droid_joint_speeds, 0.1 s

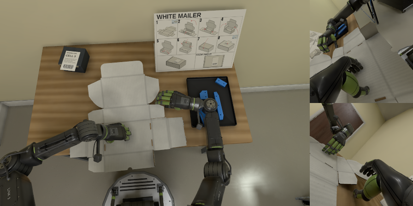R joints 32 31 -16 61 121 -78 -95, 538 -188 41, 25 72 -64, 10 64 76, 55, tips 15 12 124, 21 82 126, 4 82 125, -12 83 122, -28 84 109. L joints 57 33 -71 113 68 -72 -8, 381 33 23, -2 15 -99, -18 97 15, 55, tips 15 -12 124, 21 -82 126, 4 -82 125, -13 -83 122, -27 -84 109. Torso joints 425. Base. Camera 207 -127 938, 35 -3 -93, -7 -100 0

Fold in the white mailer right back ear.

[-0.23, 0.02, 0.01, 0.59, -0.06, 0.29, 0.30, 0.42, 0.000, 0.000, 0.000, 0.000, 0.000, 0.000, 0.000, 0.000, 0.000, 0.000, 0.000, 0.000, 0.000, 0.000, 0.000, 0.00, 0.00, 0.00, 0.01, 0.00, 0.00, 0.00, 0.36, 0.000, 0.000, 0.000, 0.000, 0.000, 0.000, 0.000, 0.000, 0.000, 0.000, 0.000, 0.000, 0.000, 0.000, 0.000, 0.000, 0.000, 0.000, 0.00]
